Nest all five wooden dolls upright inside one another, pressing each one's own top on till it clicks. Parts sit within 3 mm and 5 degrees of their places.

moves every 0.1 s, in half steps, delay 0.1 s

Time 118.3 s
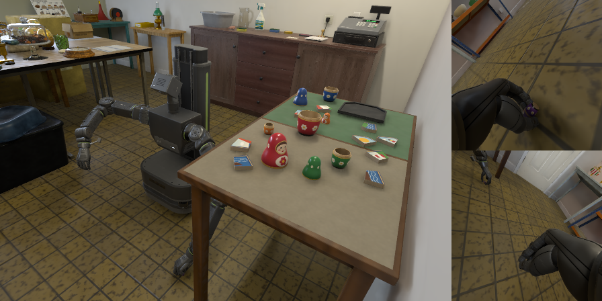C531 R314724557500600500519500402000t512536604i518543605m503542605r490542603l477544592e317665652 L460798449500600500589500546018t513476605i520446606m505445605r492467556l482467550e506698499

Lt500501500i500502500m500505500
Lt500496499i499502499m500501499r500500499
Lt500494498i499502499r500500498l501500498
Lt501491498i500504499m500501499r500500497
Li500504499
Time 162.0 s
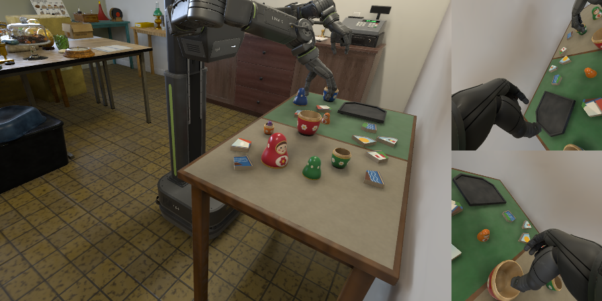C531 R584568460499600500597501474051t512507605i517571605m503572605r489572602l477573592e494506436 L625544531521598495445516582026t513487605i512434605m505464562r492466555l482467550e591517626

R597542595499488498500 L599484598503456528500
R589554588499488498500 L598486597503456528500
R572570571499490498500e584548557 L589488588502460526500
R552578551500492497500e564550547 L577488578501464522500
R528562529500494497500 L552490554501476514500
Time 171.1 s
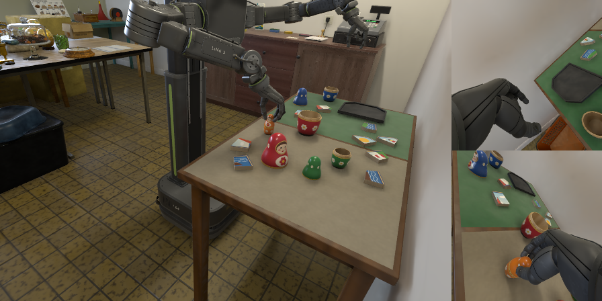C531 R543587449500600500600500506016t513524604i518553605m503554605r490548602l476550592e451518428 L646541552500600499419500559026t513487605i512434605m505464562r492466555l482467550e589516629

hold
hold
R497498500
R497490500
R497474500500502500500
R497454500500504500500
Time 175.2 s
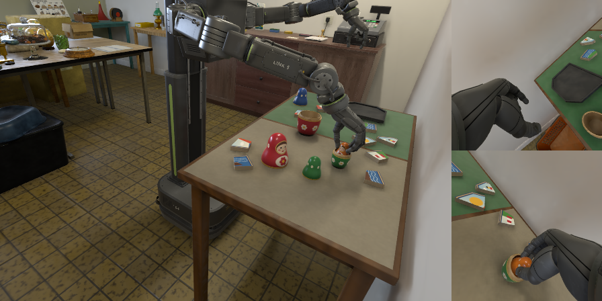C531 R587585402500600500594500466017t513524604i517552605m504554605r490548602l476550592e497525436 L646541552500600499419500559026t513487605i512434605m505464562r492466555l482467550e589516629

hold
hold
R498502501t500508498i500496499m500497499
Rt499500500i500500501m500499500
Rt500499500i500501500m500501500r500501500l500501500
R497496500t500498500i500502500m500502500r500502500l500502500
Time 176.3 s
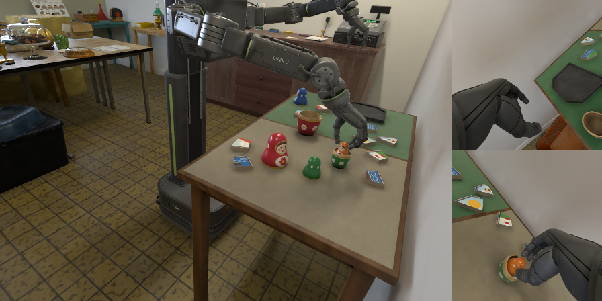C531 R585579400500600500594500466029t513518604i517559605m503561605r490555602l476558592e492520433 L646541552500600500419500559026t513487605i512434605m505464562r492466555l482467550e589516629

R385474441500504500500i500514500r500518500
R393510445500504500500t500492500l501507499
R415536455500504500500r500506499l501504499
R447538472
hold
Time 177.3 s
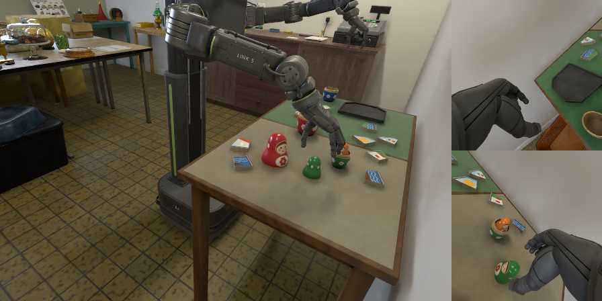C531 R564580389500600500593500463061t512502605i517576605m503576605r489576602l477576591e476520428 L646541552500600500419500559026t513487605i512434605m505464562r492466555l482467550e589515629

R500546503t500505500i500496500m500495500r500495500l500495501
R500564503i500496500m500495500r500495500l499495500
R498564501t500504500i500496500m500495500r500495500
R498546501t500501500i501500500m500499500e514518505
Rt500505500i500498500m500499500
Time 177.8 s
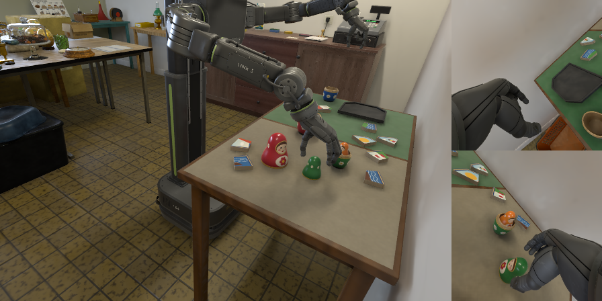C531 R564589389500600500593500463051t513507605i517571605m503570605r489570602l477570592e478525429 L646541552500600500419500559026t513487605i512434605m505464562r492466555l482467550e589515629

Rt500501500m500499500
Rt500503500
Rt501509499i500494499m500496499
Rt500502500i500499500m500499500
Rt500501500i500498500m500498500r500497500l500496500
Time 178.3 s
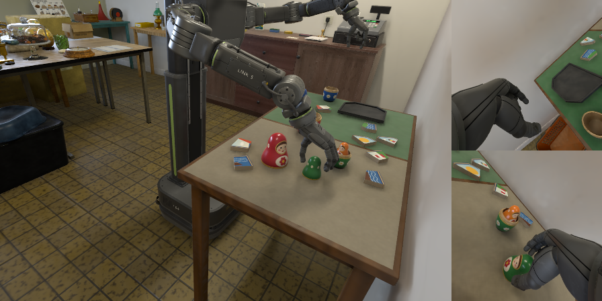C531 R564591389500600500593500463042t513513604i517568605m503568605r489569602l476571591e478525429 L646541552500600500419500559026t513487605i512434605m505464562r492466555l482467550e589516629

Rt499503500i500495500m500496500r500495500l500493500
Rt500504500i500495500m500495500r500495500
Rt500504500i500495500m500495500r500495500l501493500
Rt500504500i500495500m500495500r500495500l501494500
Rt500504500i500495500m500495500r500495500l500494500
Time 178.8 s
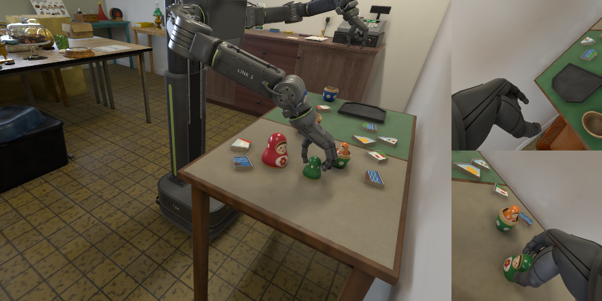C531 R564591389500600500593500463033t513517604i517563605m503563605r490563602l477563591e478525429 L646541552500600500419500559026t513487605i512434605m505464562r492466555l482467550e589516629

Rt500504500i500495500m500495500r500495500l500495500
Rt500499500i500498500m500501500r500495500l500495500
Rt500507498i500497499m500499499r500496500l500498500
Rt501515497i500494499m500497499r500497500
Rt501518496i500493498m500495499
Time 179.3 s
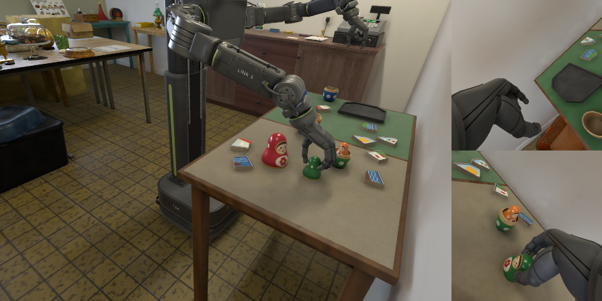C531 R564591389500600500593500463029t513518604i518559605m503560605r490556602l477556591e478525429 L646541552500600500419500559026t513487605i512434605m505464562r492466555l482467550e589516629

Rt501513497i500494498m500496499
Ri499492498m500494499r500498500l500499500
hold
Rr500499500
hold
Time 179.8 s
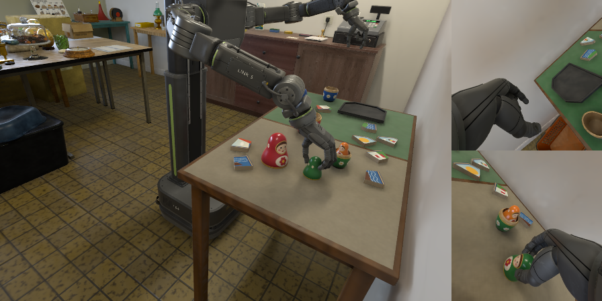C531 R564591389500600500593500463027t513520604i517559605m503560606r490554602l477555591e478525429 L646541552500600500419500559026t513487605i512434605m505464562r492466555l482467550e589516629

hold
R498494501
R498484501
R498466501
R500446503500502500500
R505416506
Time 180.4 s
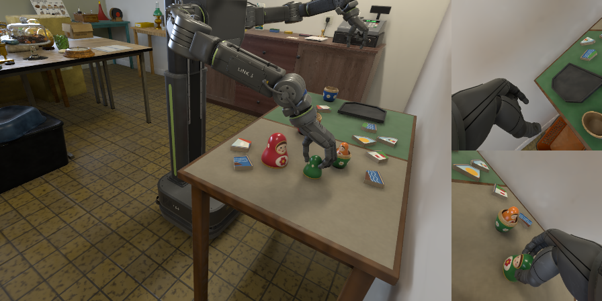C531 R564588389500600500593500463027t513520604i517559605m503560606r490554602l477555591e477523429 L646541552500600500419500559026t513487605i512434605m505464562r492466555l482467550e589516629

R513390511500504500500
R534376522500504500500
R558380535500506500500e542444514
R588410552500506500500e575452524
R608446562500506500500
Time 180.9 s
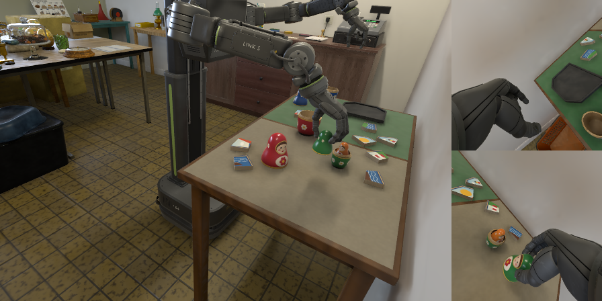C531 R570568392500600500592500460027t513520604i517559605m503560606r490554602l477555591e481514430 L646541552500600500419500559026t513487605i512434605m505464562r492466555l482467550e589516629

R601496560
R580530548500504500500
R547538530t500513497m501494498
hold
hold
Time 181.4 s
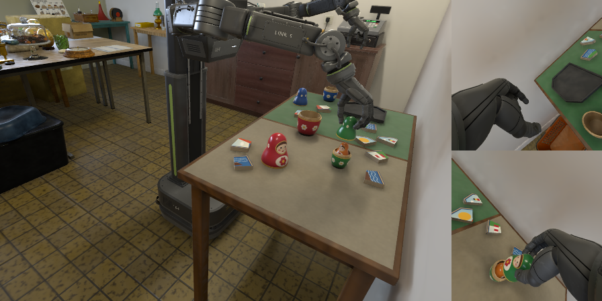C531 R586568402499600500591501457027t513520604i517559605m503560606r490554602l477555591e495514435 L647541552500600500419500559026t513487605i512434605m505464562r492466555l482467550e589516629

hold
hold
hold
R497520500
R497540500
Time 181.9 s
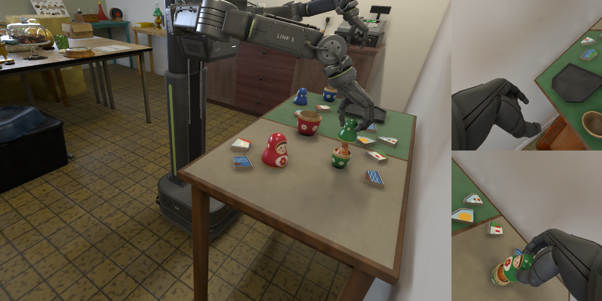C531 R587570402500600500590500457027t512520604i517559605m503560605r490554602l477555591e495515435 L646541552500600499419500559026t513487605i512434605m505464562r492466555l482467550e589516629

R497554500
R499554498
R497544500
R498534501
R497526502
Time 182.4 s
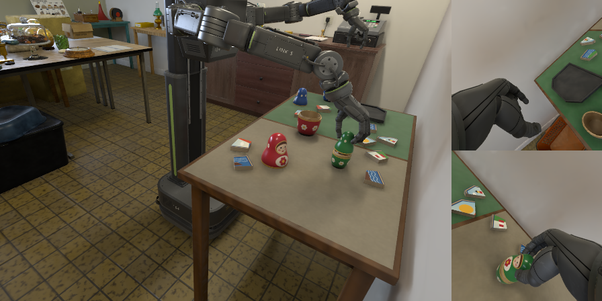C531 R587579402500600500590500457027t512520604i517559605m503560605r490554602l477555591e496520435 L646541552500600500419500559026t513487605i512434605m505464562r492466555l482467550e589516629

R497520502
hold
R497510500t501515497i500492499
R497508500t502517496i500491498m500493498
Rt502519495i500490498
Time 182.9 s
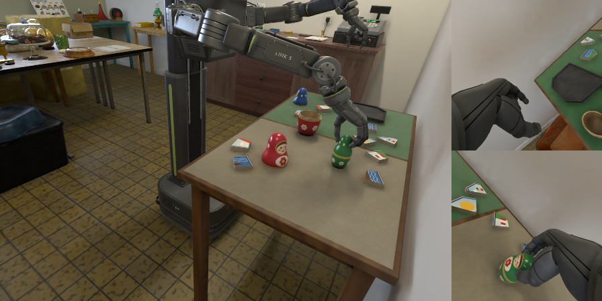C531 R587581402500600500590500457027t512520604i518559605m503560605r490554602l477555591e497521436 L646541553500600499419500559026t513487605i512434605m505464562r492466555l482467550e589516629

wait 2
R497500500
R497492500
R497474502e498482501
R499456508499498498500e496472498
R506432525499494498500e497462500
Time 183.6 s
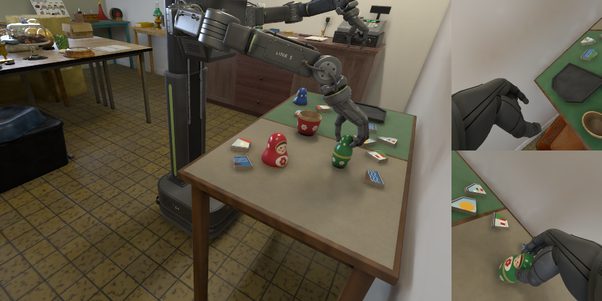C531 R587579402500600500591500458027t513520604i518559605m503560605r490554602l477555591e496519435 L647541552500600500419500559026t513487605i512434605m505464562r492466555l482467550e589516629

R514416547500490500500e501454504
R524412574500488500500
R535418596500486500500
R541432614500484500500
R545444623502484499500
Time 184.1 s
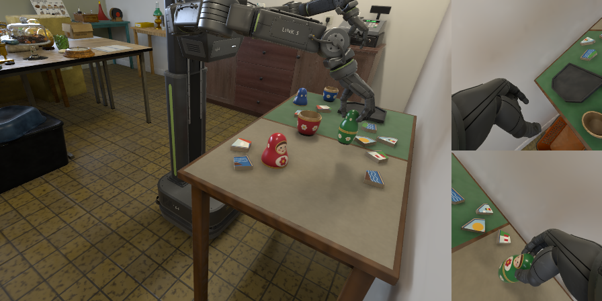C531 R592564415500600499594500465027t513520604i518559605m503560605r490554602l477555591e497510436 L646541552500600500419500559026t513487605i512434605m505464562r492466555l482467550e589515629

R546454627502484499500e537468527
R547462629500484500500e545468534
R545468623500484500500
R540476612500486500500
R528484579
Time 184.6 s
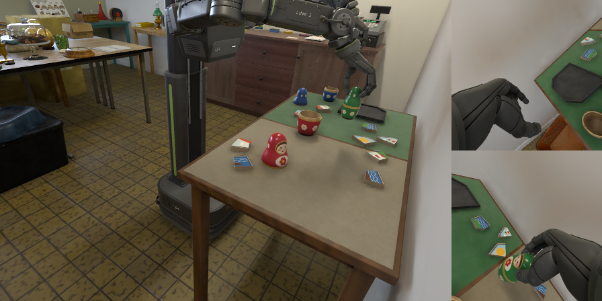C531 R602556440500600499597500475027t513520604i518559605m503560605r490554602l477555591e504504442 L646541553500600499419500559026t513487605i512434605m505464562r492466555l482467550e589516629

R513492545502494499500
R503496518
hold
hold
hold
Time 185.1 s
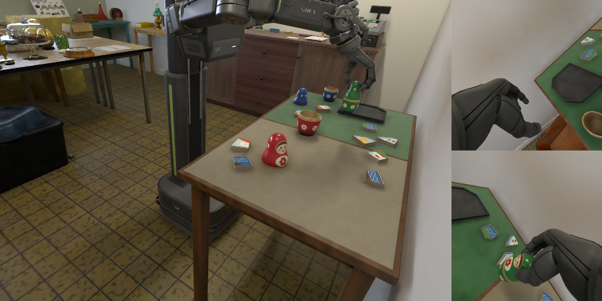C531 R604556445501600500597499477027t513520604i518559605m503560605r490554602l477555591e506504444 L646541552500600500419500559026t513487605i512434605m505464562r492466555l482467550e589516629

B500500501
B498500509
B495499525
Rt502517495i499489497m501492497 B492499543
B490498558
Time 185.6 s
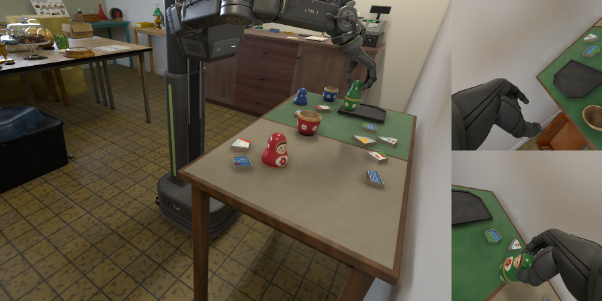C531 R610556454501600500599499483027t513520604i518559605m503560605r490554602l477555591e511504446 L645541563500600500415500553026t513487605i512434605m505464562r492466555l482467550e583516637

B488498566
B487497569
B488498565
B490498556
B492499542
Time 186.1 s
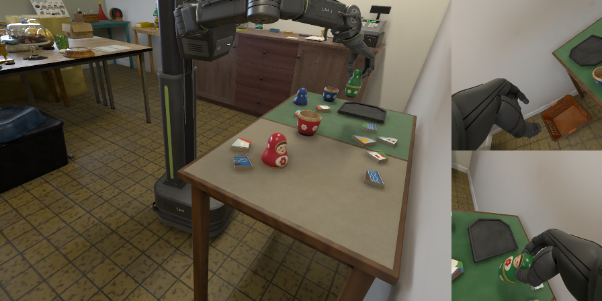C531 R623555489501600500600499506027t513520604i518558605m503560605r490554602l477555591e530504459 L633541604500600499406500533026t513487605i512434605m505464562r492466555l482467550e557516661

B495499524
hold
Rt500518495
hold
hold
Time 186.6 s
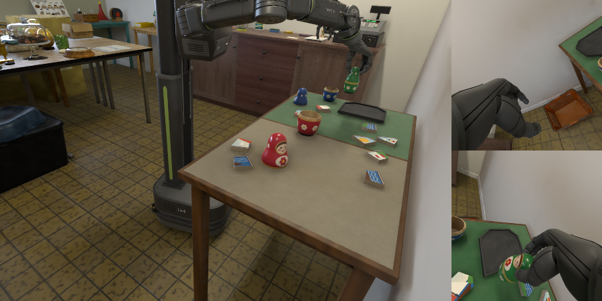C531 R625556495500600500599500510027t513520604i518558605m503560605r490554602l477555591e533504462 L630541610500600500404500529026t513487605i512434605m505464562r492466555l482467550e551516664

hold
hold
hold
hold
hold
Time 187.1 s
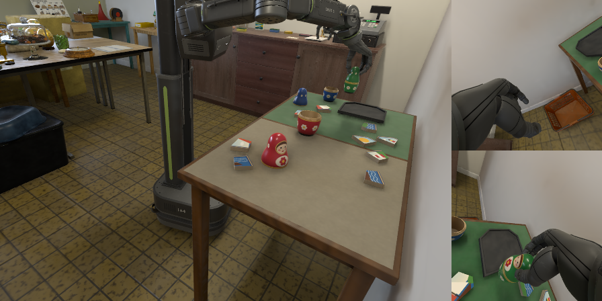C531 R625556495501600500599499510027t512520604i518558605m503560605r490554602l477555591e533504462 L630541611500600499404500529026t513487605i512434605m505464562r492466555l482467550e551516664

hold
R497498524
R499498552
R501498592
R503496618
R503496637e540488584
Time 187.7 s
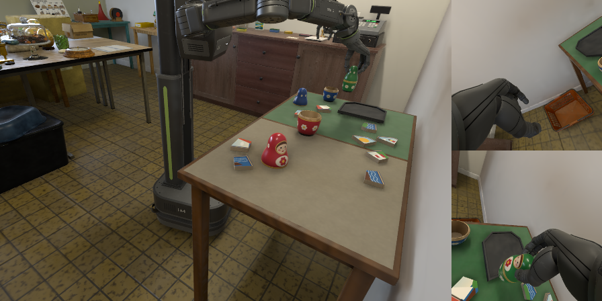C531 R626556504500600500599500510027t512520604i518558605m503560605r490554602l477555591e536503467 L630541610500600500404500529026t513487605i512434605m505464562r492466555l482467550e551516664

R503496646e542492594
R502502648500498500500e540496603
R501512644e539508605
R501532625e533524594
R500546601e529544575
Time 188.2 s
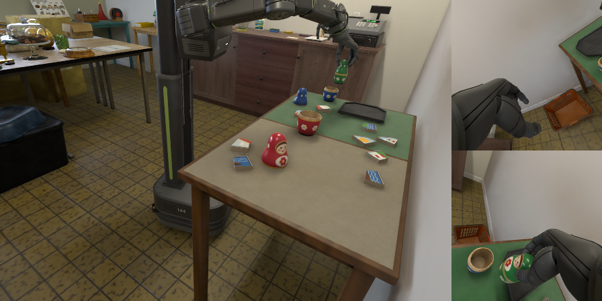C531 R627556532500600500599500511027t512520604i518558605m503560605r490554602l477555591e544502486 L630541611500600499404500529026t513487605i512434605m505464562r492466555l482467550e551516664

R499540563e521542548
R497524532e512530526
L497498497
hold
hold
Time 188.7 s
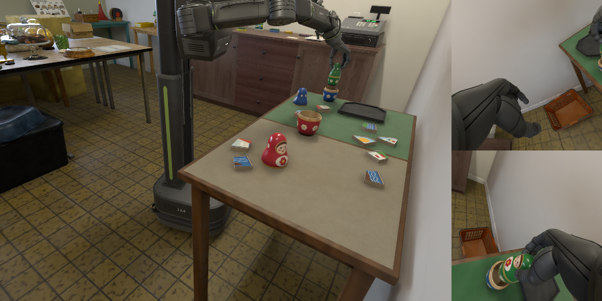C531 R627562542500600500599500511027t512520604i518558605m503560605r490554602l477555591e546507491 L630541610500600499404500529026t513487605i512434605m505464562r492466555l482467550e551516664

hold
hold
hold
R497498497
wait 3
R497520497e504522501
R498542494e505542496
R498564494e506566494
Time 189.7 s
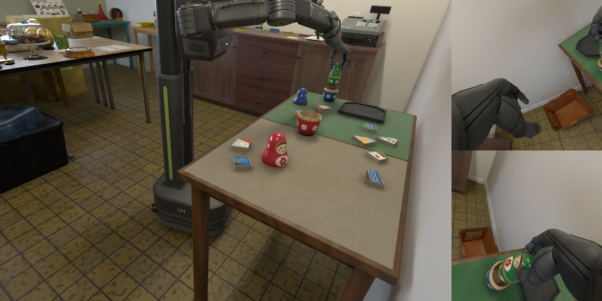C531 R627564542500600500599500511027t512520604i518558605m503560605r490554602l477555591e546509491 L630541611500600499404500529026t513487605i512434605m505464562r492466555l482467550e551516664

R499572496e505572496
R497572497e506572500
R497564497e503564503
R496548499e501548504
R496532499
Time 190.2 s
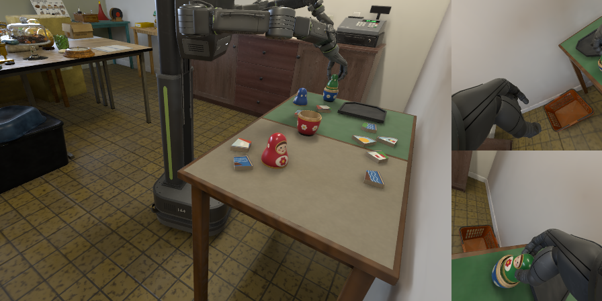C531 R628577542500600500599500511027t512520604i518558605m503560605r490554602l477555591e547522490 L630541611500600499404500529026t513487605i512434605m505464562r492466555l482467550e551516664

R497516499
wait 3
R497502499t501514497i499492498m501494498
Rt500505499i500497499m500498499
Rt500499500i500501500m500501500l500501500
R497496499t500499500m500501500r500502500l500502500
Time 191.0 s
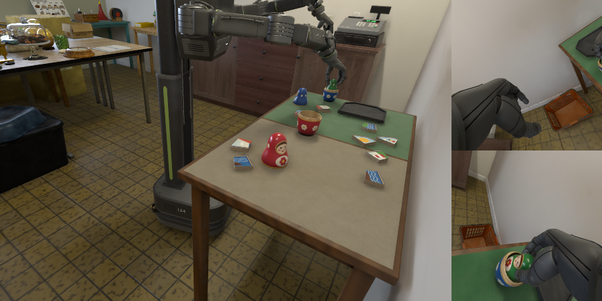C531 R627580542500600500599500511028t512519604i517559605m503560605r490554602l477555591e547524490 L630541611500600499404500529026t513487605i512434605m505464562r492466555l482467550e551516664

R496472499t500498500i500502500m500502500r500503500l500503500
R491446497500498500500t500498500i500503500m500503500r500504500l500503500
R459430483500490500500t500494500i500506500m500506500r500508500l500507500
R421432468500480500500t500490500i500511500m500511500r500515500l500516500
R387448453500474500500t500485500i500515500m500515500r500516501l499519499
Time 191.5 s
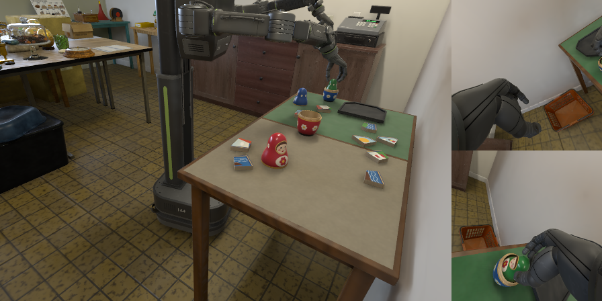C531 R625573541500600500599500513038t512514604i518564605m503565605r490560602l477561592e545519484 L630541611500600499404500529026t513487605i512434605m505464562r492466555l482467550e551516664

R366470445500470500500t500485500i500515500m500515500r500519500l500517497e445468368
R356490442501468502500m500509500e436476373
R355508444499468503500i500505500e430490381
R371532450499470504500e437506404
R395548459499474504500e445520423
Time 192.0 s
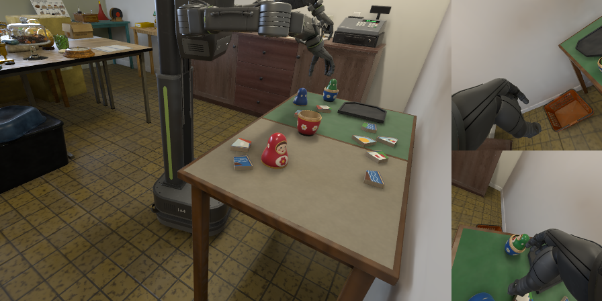C531 R600569531501600500595499533070t512498605i518581605m503581605r489581602l476581589e533515459 L630541610500600499404500529026t513487605i512434605m505464562r492466555l482467550e551516664

R431544473501480504500e465520454
Re483520478
R484512495
hold
R496500499500500500500
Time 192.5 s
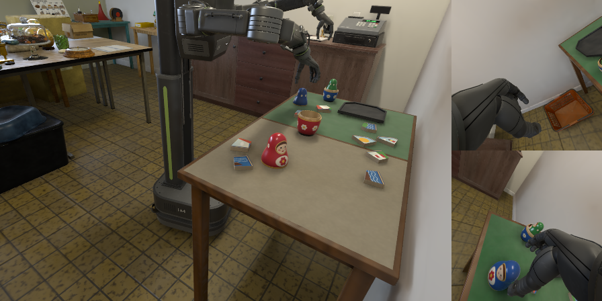C531 R590575527500600500591500542071t512498604i518581605m503581605r489581602l476581589e529518453 L630541610500600499404500529026t513487605i512434605m505464562r492466555l482467550e551515664

hold
hold
R497528499t500503500i500498500m500497500r500497500l501495503
R498554501t500505500i500495500m500495500r500495500
R498576501m500495500
R499574498t500504500i500495500m500495500r500495500l500498501e507542510
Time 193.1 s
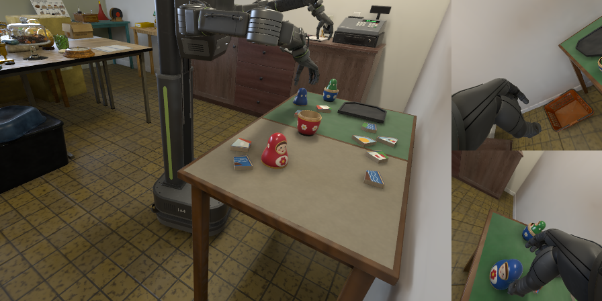C531 R590580527500600500591500542064t512501605i518578605m503578605r489578602l477577591e529522454 L630541611500600499404500529026t513487605i512434605m505464562r492466555l482467550e551515664

R497554499i500499500m500499500e504526505
Rt501509500i500496500m500497500e504512505
Rt500502500i500499500m500499500
Rt501509500i500495500m500497500
R497500499t500497500i500500499m500499500
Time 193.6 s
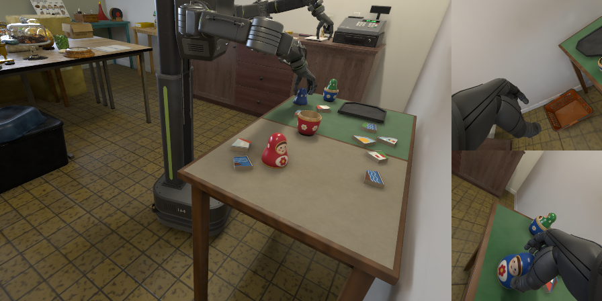C531 R590588527500600500591500542053t513508605i518573605m503574605r490574602l477576591e530525455 L630541611500600499404500529026t513487605i512434605m505464562r492466555l482467550e551516664

Ri500501500m501500500
Rt500501500i500498500m500497500r500497500l500497500
Ri500494500m500495500r500495500l500495500
Rt500504500i500495500r500495500l500495500
Rt500504500i500495500m500495500r500495500l500495500
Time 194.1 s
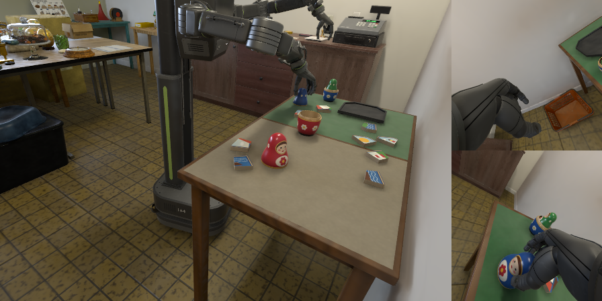C531 R590589527500600500591500542046t513510605i518568605m503569605r490570602l477571592e530525455 L630541611500600499404500529026t513487605i512434605m505464562r492466555l482467550e551516664

Rt500504500i500495500m500495500r500495500l500495500
Ri500495500m500495500r500495500l500495500
Rt500504500i500495500m500495500r500495500l500495500
Rt500499500i500495500m500501500r500495500l500495500
Rt500504500i500499500m500499500r500494500l500496500
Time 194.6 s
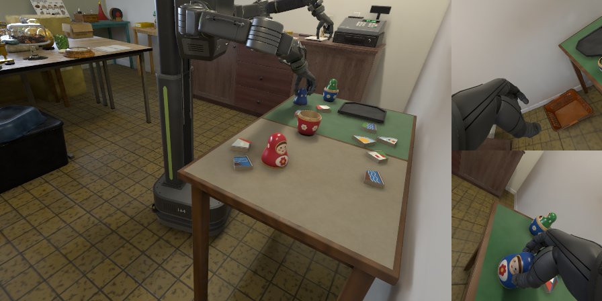C531 R590588527500600500591500542039t513512605i518563605m503564605r490563602l477563592e530525455 L630541611500600499404500529026t513487605i512434605m505464562r492466555l482467550e551516664

Rt500513498i500496499m500497499r500496500l500497500
Rt501522495i500492498m500494498
Rt501516497i500493499m500495499
Rt501516497i500490499m500493499r500498500l500498500
Rm500492498
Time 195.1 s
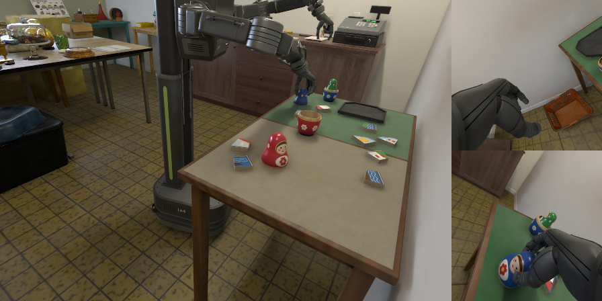C531 R590588527500600500591500542036t513515604i518563606m503565605r489559602l477559592e530525455 L630541611500600499404500529026t513487605i512434605m505464562r492466555l482467550e551516664

hold
Ri499490498r500497499
Rt501517497
hold
Rt500518496i499490498
Rt500519496m501493499
R497494499t500520496
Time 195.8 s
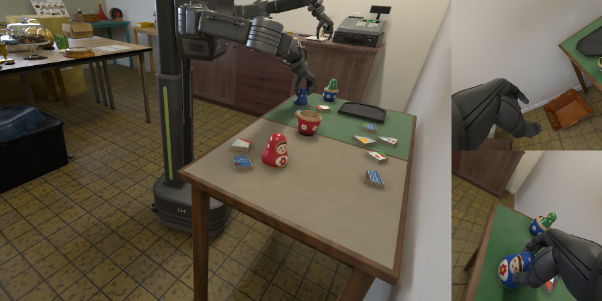C531 R590588527500600500591500542036t513514605i518562605m503564605r489557602l477559592e530525455 L630541611500600499404500529026t513487605i512434605m505464562r492466555l482467550e551516664

R498486501i500489498
R500470500t500521495m501492498
R505452503
R521430508
R541412517500502500500t501522495i499488497
